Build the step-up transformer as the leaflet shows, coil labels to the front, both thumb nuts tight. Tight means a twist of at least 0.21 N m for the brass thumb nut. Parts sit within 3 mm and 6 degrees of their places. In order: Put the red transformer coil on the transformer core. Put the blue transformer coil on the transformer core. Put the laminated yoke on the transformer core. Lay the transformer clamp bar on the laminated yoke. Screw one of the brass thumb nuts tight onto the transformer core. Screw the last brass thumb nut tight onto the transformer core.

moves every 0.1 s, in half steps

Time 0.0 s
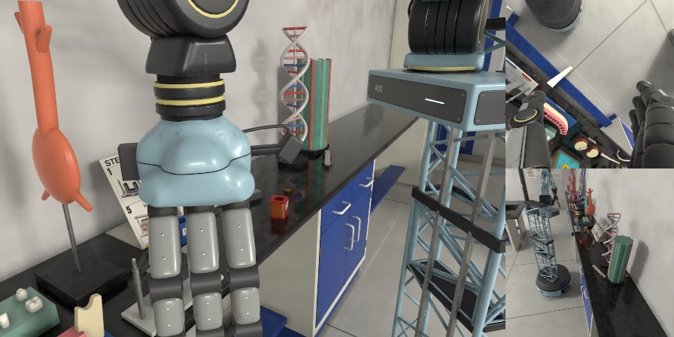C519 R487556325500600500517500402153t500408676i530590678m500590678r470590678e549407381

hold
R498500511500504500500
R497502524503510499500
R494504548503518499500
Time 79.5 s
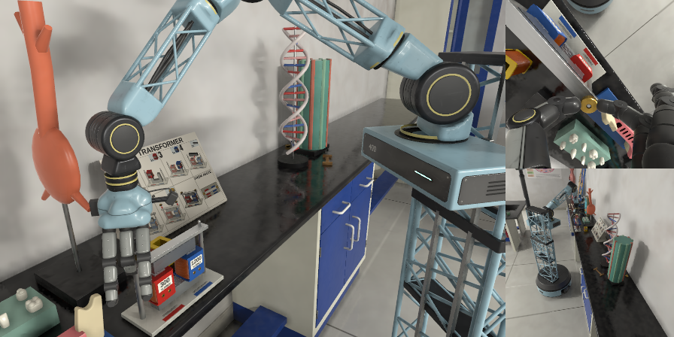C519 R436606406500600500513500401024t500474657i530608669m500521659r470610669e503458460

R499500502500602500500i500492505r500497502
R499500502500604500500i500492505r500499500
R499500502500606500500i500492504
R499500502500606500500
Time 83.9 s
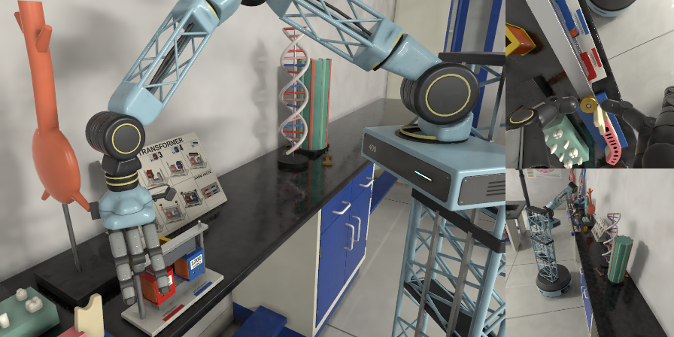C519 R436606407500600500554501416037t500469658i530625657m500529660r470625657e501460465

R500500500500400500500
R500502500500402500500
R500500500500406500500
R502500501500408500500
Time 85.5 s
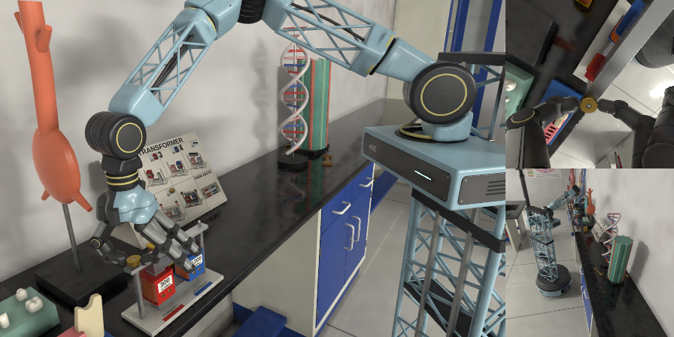C519 R436606407500600500599500489028t500471658i530625657m500522661r470625657e499468476

R499500497500582500500t500505498i500494505m500493496r500494505e512464444
R498500496500596500500t500508497i500493506m500489494r500493506
R497498498500600500500i500492506r500492506
R497498501500602500500t500508497i500492506m500489495r500492506
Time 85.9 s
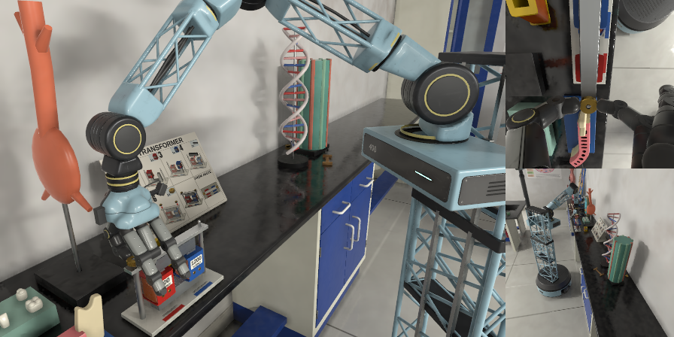C519 R436606407500600500574500433025t500473657i530618663m500521659r470618662e501461466

R497498498500602500500i500492506m500488495r500492506
R497498498500604500500i500492505r500492505
R497498501500604500500i500492505r500492505
R497498501500606500500i500492505r500492505
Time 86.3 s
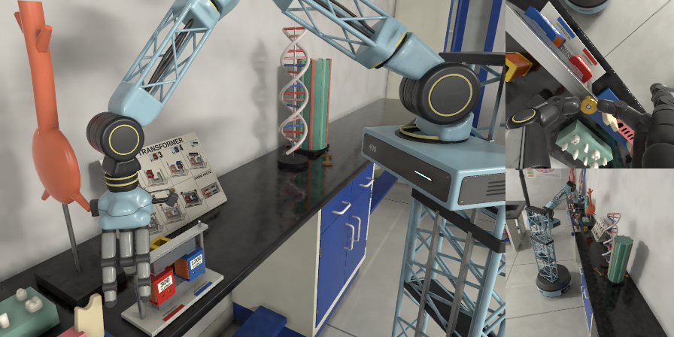C519 R436606406500600500510500400024t500474658i530608669m500521660r470608669e503456456

R497498501500606500500i500492505r500492505
R496498502500608500500i500492505r500492505
R496498502499608502500i500494503r500493504
R496498502500610500500
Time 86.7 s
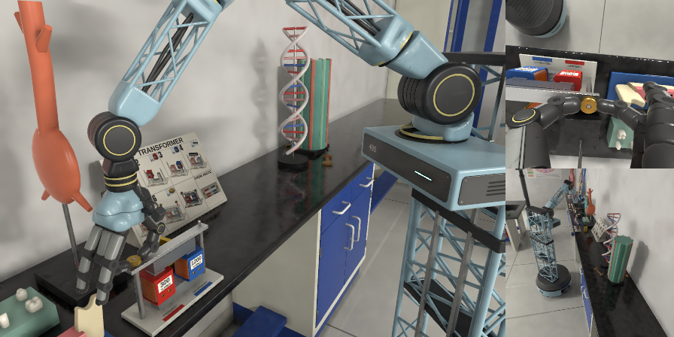C519 R436606406500600500438500421024t500474658i530599675m500521660r470599675e506453445

R498500503500610500500
R498500503500608500500i500498501
R500498504500608500500
R500500504500610500500
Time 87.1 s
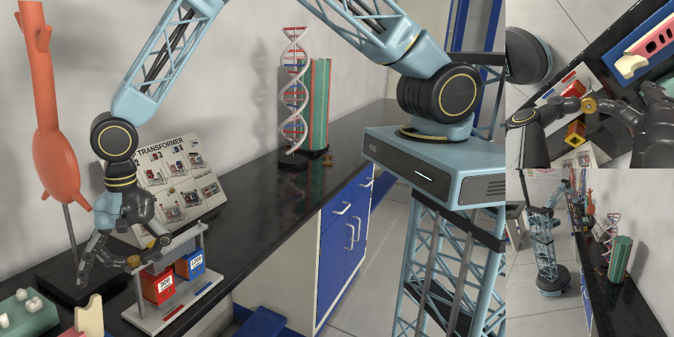C519 R436606406500600500401500487024t500474658i530596676m500521660r470597676e509452434

R500500504500610500500
R501500503500608500500
R501500503500608500500
R502500504500608500500e513502456
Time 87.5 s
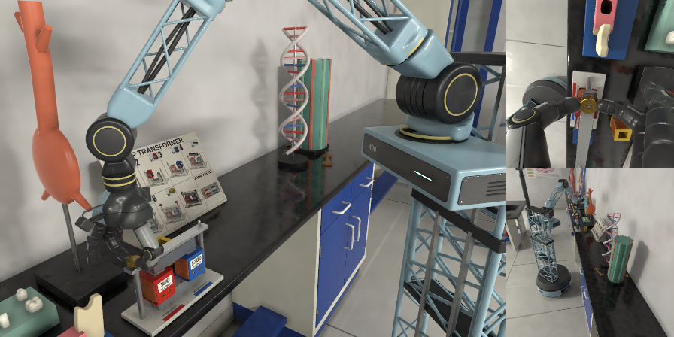C519 R435606407500600500421500561024t500473658i530596676m500521660r470597676e512452423

R503500502500610500500
R503500502500610500500
R503500502500602500500
R503500499500564500500
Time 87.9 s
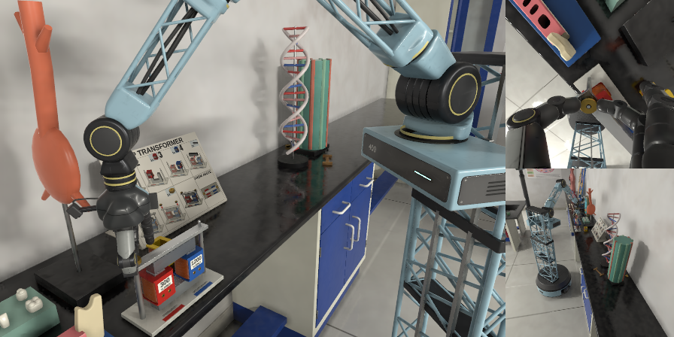C519 R435606407500600500485500599024t500474658i530596676m500521660r470597676e515453413

R503500499500526500500
hold
hold
Rt500505498i500499500m500491497
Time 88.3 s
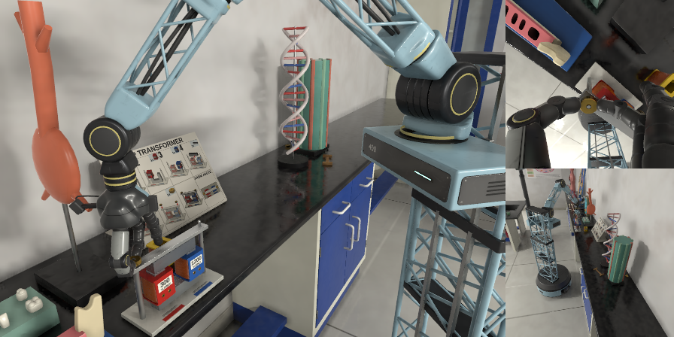C519 R435606407500600500497500600024t500474658i530596676m500521660r470597676e515453412

R502500501500496500500t500502499i500499500m500497499
R503500499500490500500t500499500i500501500m500499500
R501500498500482500500i500501500m500501500
R500500500500462500500t500499500
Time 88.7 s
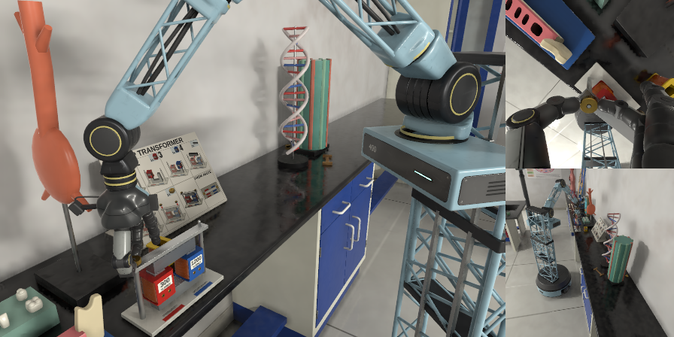C519 R435606407500600500488500599027t500472658i530596676m500523661r470597676e515453412

R500500500499438502500t500499500m500501500
R500500500499414502500t500496500m500502499
R500500500500398500500t500496500i500509495m500506499r500509495
R500498500500390500500t500497500i500516491r500516491
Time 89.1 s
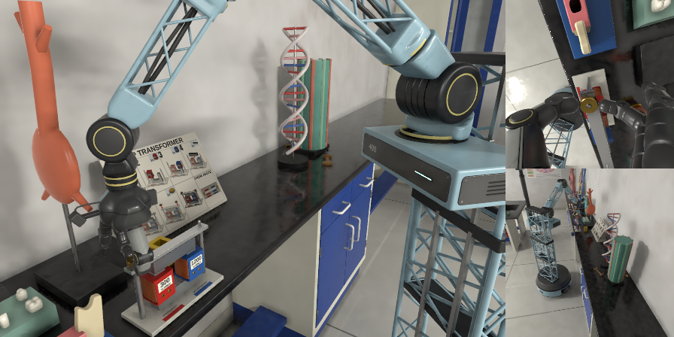C519 R436606407500600500432500573034t500469658i530600674m500526660r470601674e513452420

R498498499500388500500t500499500i500520487r500516490
R499498502500390500500i500518487r500513491
R500500500500390500500i500513490r500507495
R500500500500390500500i500508493r500508494
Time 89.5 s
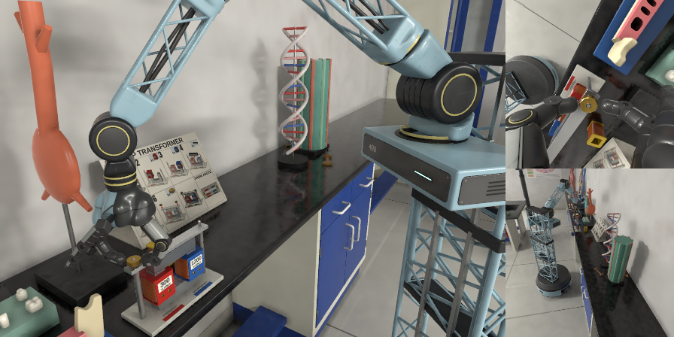C519 R435606407500600500400500503037t500469657i530621660m500529660r470616665e510451431

R500500500500390500500i500504496r500505496
R500500500500390500500i500502498r500506495
R502500501500390500500t500501500r500505496
R503500499501390498500
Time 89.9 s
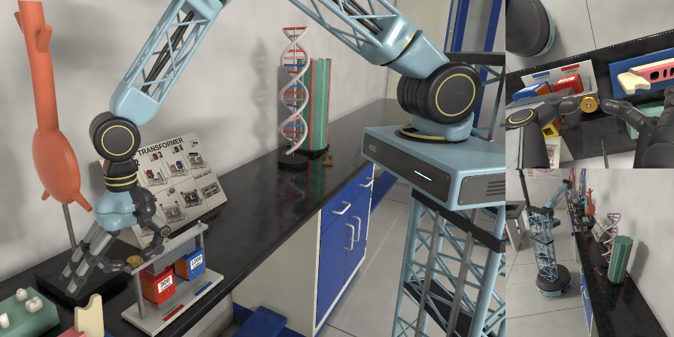C519 R436606407500600500428500431037t500469657i530624657m500529660r470622660e507452442

R502500501501392498500r500503497
R500500500500392500500r500503497e485516559
R502500501500394500500r500504497
R502500501500394500500
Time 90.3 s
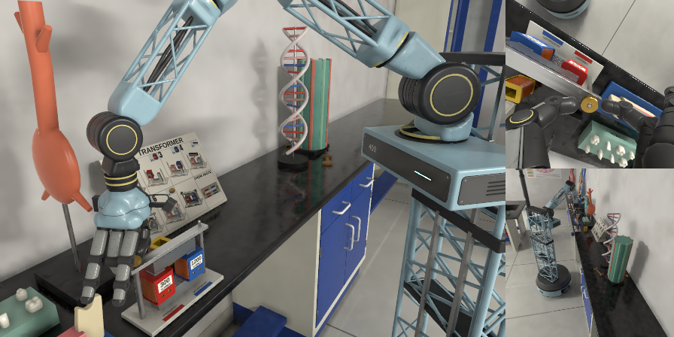C519 R436606407500600500497500400036t500470657i530624657m500529660r470623658e504455453

R501500498500396500500r500503497
R500502500500398500500r500501499
R500500500500400500500
R502500501500400500500
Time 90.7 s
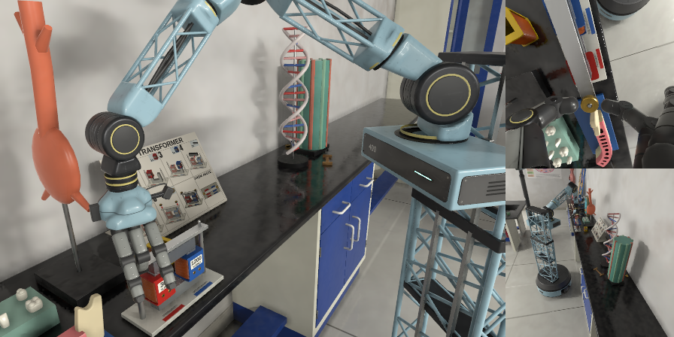C519 R436606407500600500564500424036t500470657i530624657m500529660r470625657e502459462

R502500501500402500500
R502500501500402500500e488528549
R502500501500404500500
R499500502500410500500
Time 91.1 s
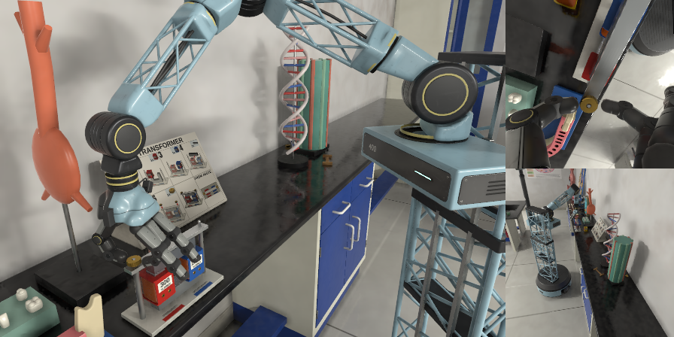C519 R436606407500600500598500483036t500470657i530624657m500529660r470625657e500465472

R500500500500442500500
hold
R501500498500498500500
hold
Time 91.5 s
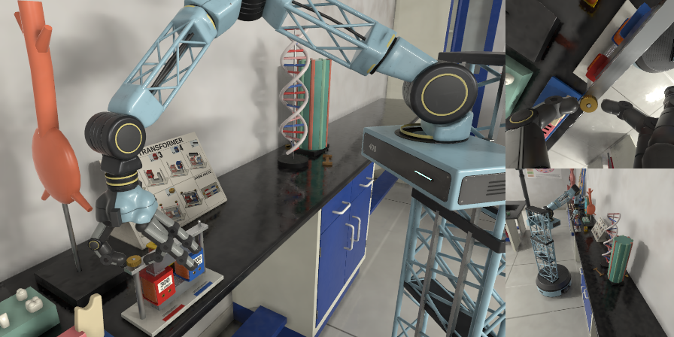C519 R436606407500600500600500500036t500470657i530624657m500529660r470625657e499467475

Rt500501500m500499500
R499500502t500505500m500495500
hold
Rm500495500
R500500500500504500500t500498500m500495500
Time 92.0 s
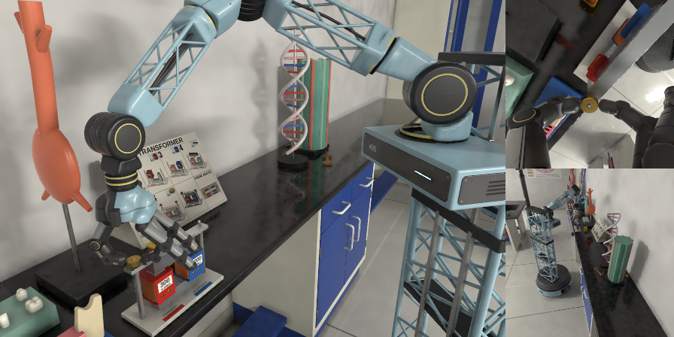C519 R436606407500600500600500500028t500473658i530624657m500524660r470625657e499467475

R502500501500520500500t500498500m500500501
R500500500500542500500t500501499i500498502m500496498r500497502
R499500497500568500500t500505498i500494505m500492496r500493506
R499500497500588500500t500507497i500493506m500489494r500493506
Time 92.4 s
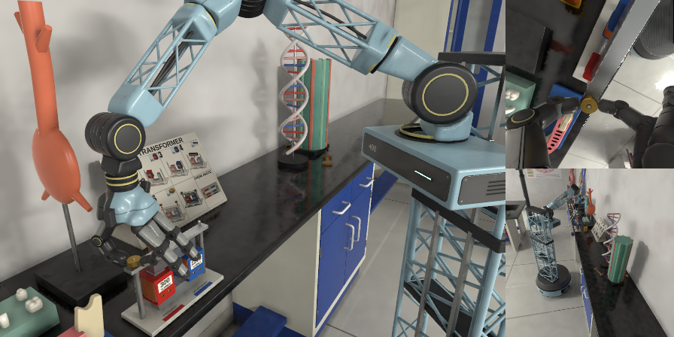C519 R436606407500600500596500473026t500473657i530622659m500522659r470622659e499465471

R498498499500598500500i500492506m500491496r500492506e510476461
R500498500500600500500t500506498i500492506m500490496r500492506
R498498499500600500500i500492506r500492506
R500498500500602500500t500506498i500492505r500492505
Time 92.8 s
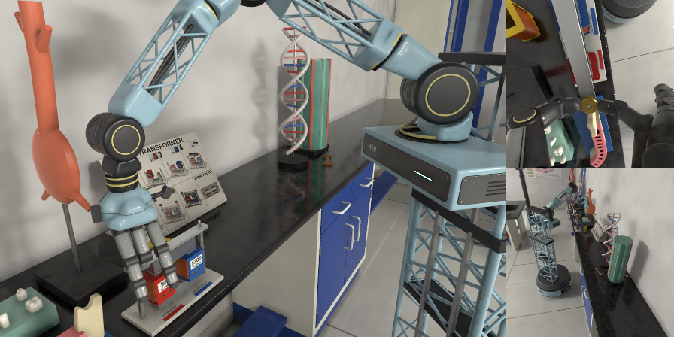C519 R436606407500600500556500417023t500475657i530613666m500521659r470612667e502460462

R497498501500602500500i500492505m500489496r500492505
R499498502500604500500t500507498i500492505r500492505
R497498501500604500500i500492505r500492505
R499500502500606500500i500492504r500492504
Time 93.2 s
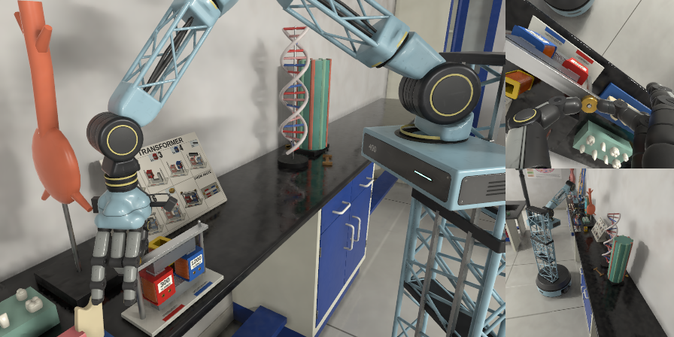C519 R436606407500600500485500401023t500475657i530603672m500521659r470603673e504455452

R497500501500608500500i500493503
R499500502500608500500
R499500502500608500500i500497502r500497501
R499500502500608500500e511492455
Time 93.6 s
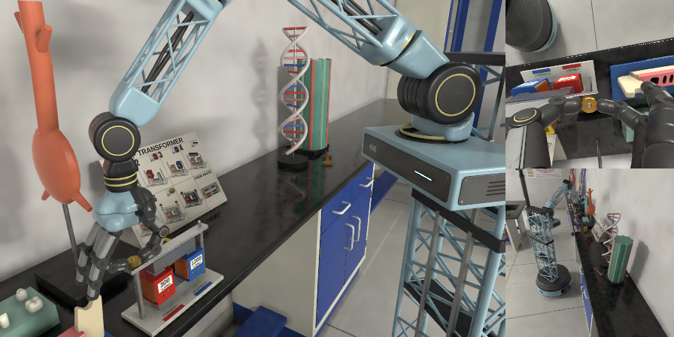C519 R436606407500600500420500439023t500475657i530596675m500521659r470597675e507453441

R499500502500610500500
R499500502499610502500
R499500502499608502500
R499500502500608500500
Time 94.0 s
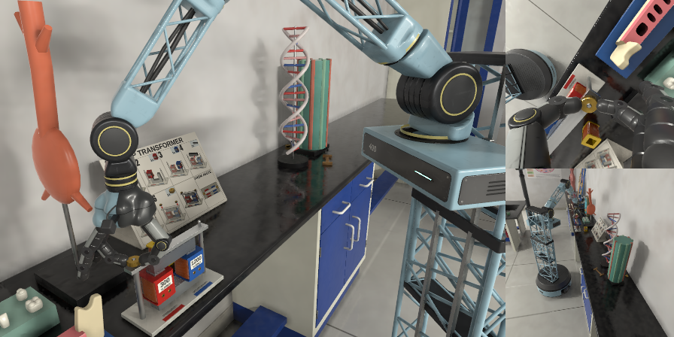C519 R436606407499600500401499513023t500475658i530595677m500521660r470595676e510451431

R499500502498608499500
R499500502500610500500
R501500503500610500500
R502502501500608500500
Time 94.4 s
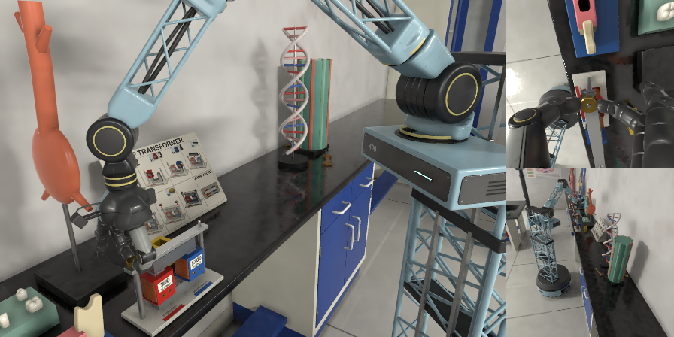C519 R436606407500600500439500579023t500475658i530595677m500520659r470595676e513452420

R502502501500608500500
R500500500500592500500
R500500500500552500500
R500500500500518500500
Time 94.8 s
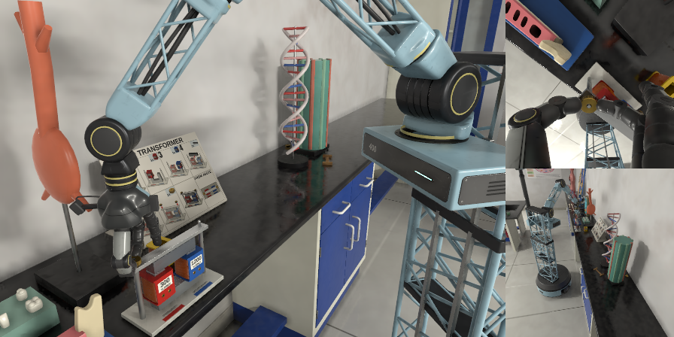C519 R436606407500600500496500600023t500475658i530595677m500521660r470595676e515453412

hold
hold
Rt500504498m500493497
R499500502500496500500t500501500m500499500
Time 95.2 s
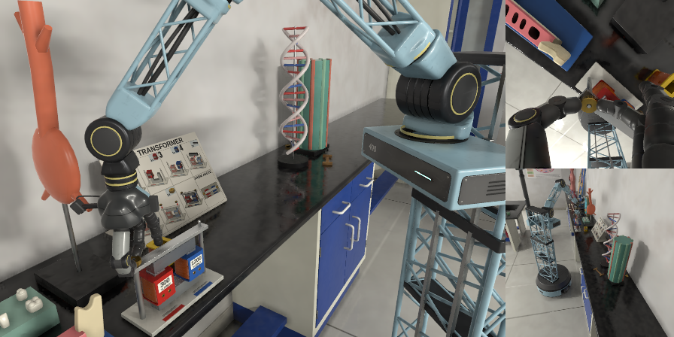C519 R436606407500600500497500600023t500475658i530595677m500521660r470595676e515453412

R499500502500492500500t500499500m500501500
R500502500500484500500
R500502500500462500500t500499500
R500502500500438500500t500499500m500501500
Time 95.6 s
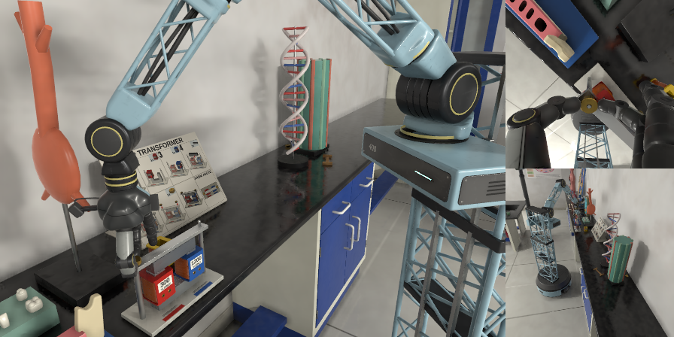C519 R436606407500600500477500597026t500473658i530595677m500523660r470595676e515453413

R499500502500414500500t500495500m500504500
R500500500500398500500t500494501i500513493m500506500r500513493
R500498500500390500500t500494500i500517491r500517491
R500498500500388500500t500498500i500517490r500517490
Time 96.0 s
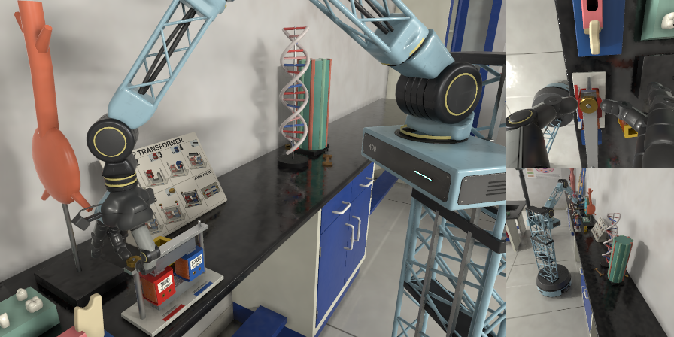C519 R435607407500600500419500558037t500468658i530609670m500528660r470608669e512452422

R500498500500390500500t500501500i500513491m500501500r500515490
R500500500500390500500t500502500i500507494r500513490e484502560
R500500500500390500500i500507494r500510492
R500500500500390500500i500506495
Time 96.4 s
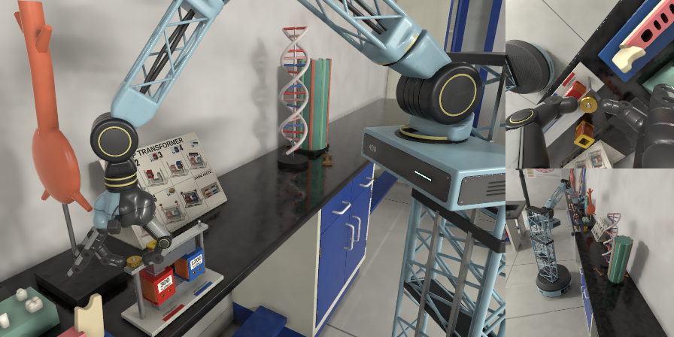C519 R435607407500600500401500483036t500469658i530615666m500529660r470622659e509452434

R501498498500390500500
R501500498500390500500i500506495
R502500501500390500500r500501499
R502500501501392498500i500505496
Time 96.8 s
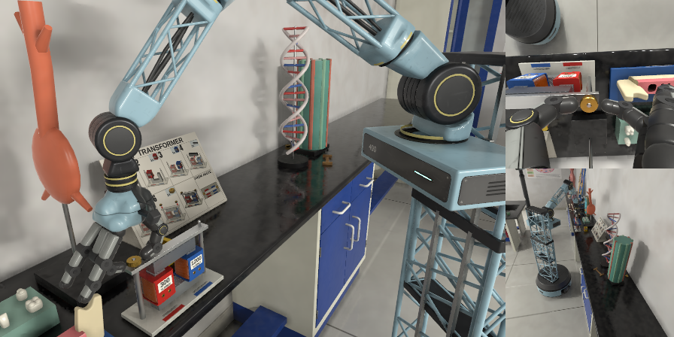C519 R436606407500600500443500418036t500469658i530618663m500529660r470624657e506453445

R502500501501392498500i500505496
R500500500500394500500i500505496
R502500501500394500500i500504496
R502500501500396500500i500503497e487522555
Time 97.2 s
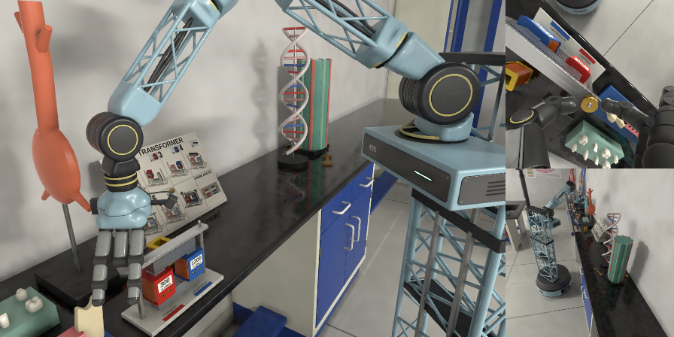C519 R436606407500600500516500401036t500469658i530623659m500529660r470624657e504456455

R502502501500398500500
R500500500500400500500
R502500501500400500500
R500500500500402500500
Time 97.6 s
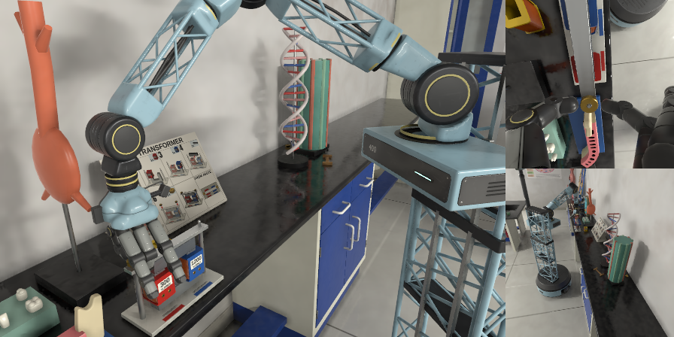C519 R436606407500600500577500436036t500469658i530624657m500529660r470624657e501461465

R500500500500402500500
R500502500500404500500
R501500503500410500500
R502500501500442500500
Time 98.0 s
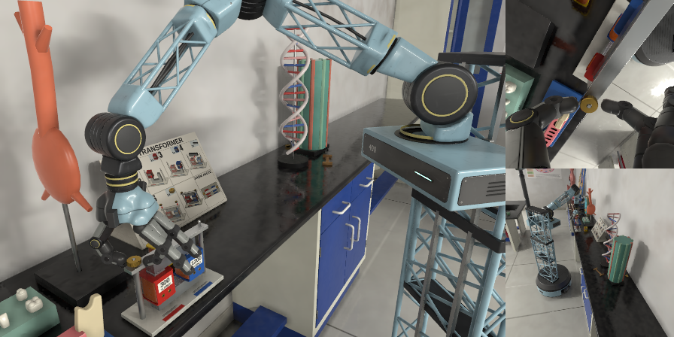C519 R436606407500600500600500496036t500469658i530624657m500529660r470624657e499466473

R500500500500476500500
hold
R500500500
Rt500502500m500498500
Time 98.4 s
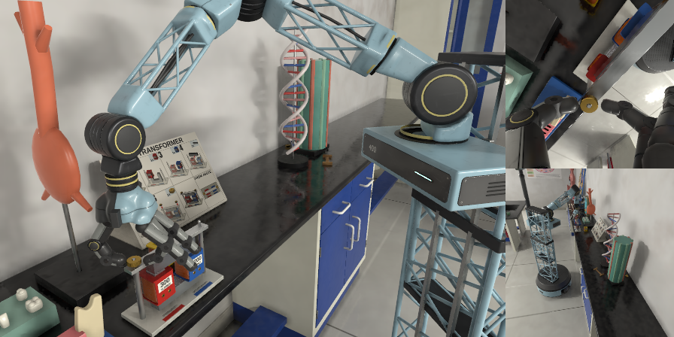C519 R436606407500600500600500501036t500469658i530624657m500529660r470624657e499467474

R501500503500502500500t500505500m500495500
Re497504505
Rt500504500m500495500
R500500500500504500500t500498500m500495500
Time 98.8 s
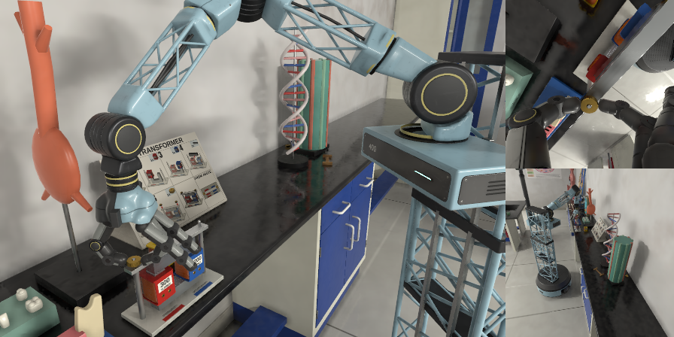C519 R436606407500600500600500500027t500473658i530624657m500523660r470624657e499467475

R500500500500520500500m500495500
R501500498500542500500t500500499m500499499
R499500497500568500500t500504498i500496503m500495497r500496504
R499500497500588500500t500507497i500493506m500491495r500493506
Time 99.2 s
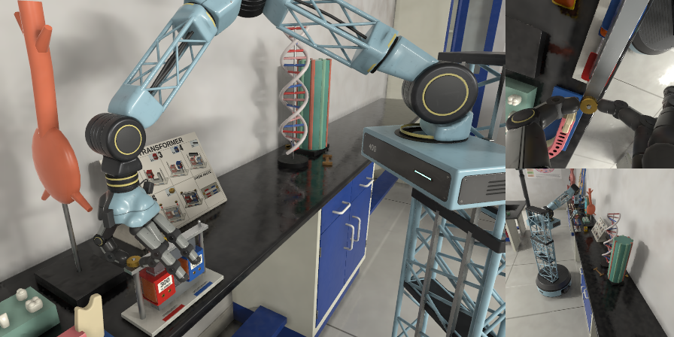C519 R436607407500600500594500465026t500473658i530622659m500522660r470623658e499465472

R498498499500598500500t500507497i500492506m500489495r500493506
R498498499500600500500t500507497i500492506m500488495r500492506
R498498499500600500500i500492506r500492506
R498498499500602500500i500492505r500492506e512478458
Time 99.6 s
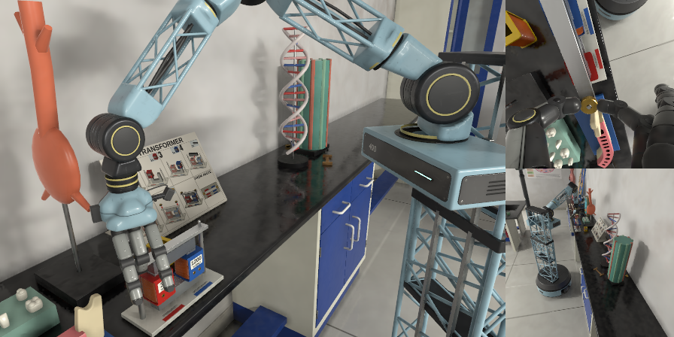C519 R436607407500600500548500412024t500474657i530613666m500521659r470613666e501460462

R497498501500604500500i500492505r500492505
R497498501500604500500i500492505r500492505
R497498501500604500500i500492505r500492505
R497498501500606500500i500492505r500492505
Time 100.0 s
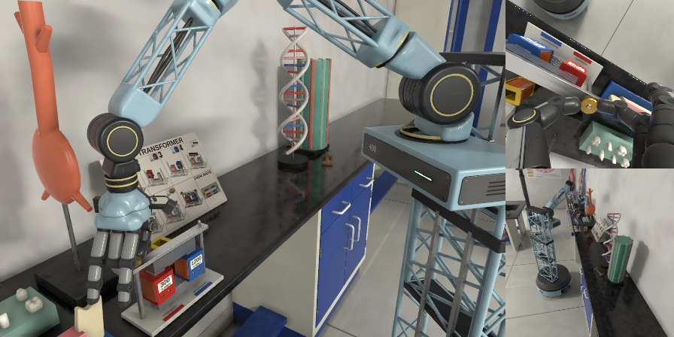C519 R436607406500600500476500403024t500474657i530603672m500521660r470604672e504456453

R496498502500608500500i500491504r500493504
R498498503500608500500
R498498503500608500500
R498498503500608500500
